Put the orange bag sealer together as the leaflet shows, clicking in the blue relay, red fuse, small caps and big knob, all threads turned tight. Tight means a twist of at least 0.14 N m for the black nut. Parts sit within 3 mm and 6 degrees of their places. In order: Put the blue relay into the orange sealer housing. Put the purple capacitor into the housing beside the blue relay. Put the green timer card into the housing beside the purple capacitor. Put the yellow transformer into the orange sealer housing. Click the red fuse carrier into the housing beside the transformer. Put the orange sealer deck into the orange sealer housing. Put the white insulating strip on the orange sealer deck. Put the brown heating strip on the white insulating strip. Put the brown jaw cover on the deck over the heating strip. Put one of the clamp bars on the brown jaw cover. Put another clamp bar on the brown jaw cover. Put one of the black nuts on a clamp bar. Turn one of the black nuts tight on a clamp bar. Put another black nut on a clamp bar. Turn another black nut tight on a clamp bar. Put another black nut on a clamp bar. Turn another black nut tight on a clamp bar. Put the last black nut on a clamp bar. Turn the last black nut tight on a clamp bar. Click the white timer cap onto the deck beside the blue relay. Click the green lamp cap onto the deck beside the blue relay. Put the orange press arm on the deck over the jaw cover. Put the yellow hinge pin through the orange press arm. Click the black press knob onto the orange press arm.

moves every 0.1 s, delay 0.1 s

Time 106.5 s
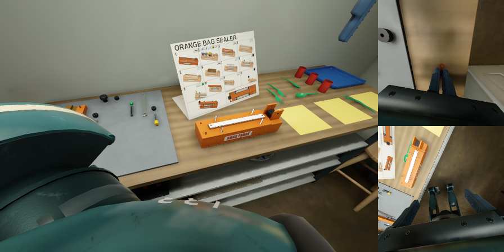C546 R568514298501600500583499444110e587473226 L333606311500600501400500500007e380523260 E534546

L480501489500511500500
L483501491500509501500
L489501494500506501500
hold
L499501500
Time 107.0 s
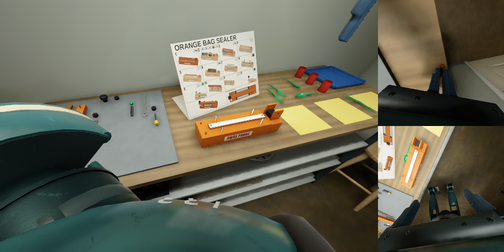C546 R568514298501600500583499444110e587473226 L323606306500600500402500519008e379528261 E534546

hold
hold
L497502499500501500500
L494502498500503500500
L490502496500505500500
L487502496500507500500
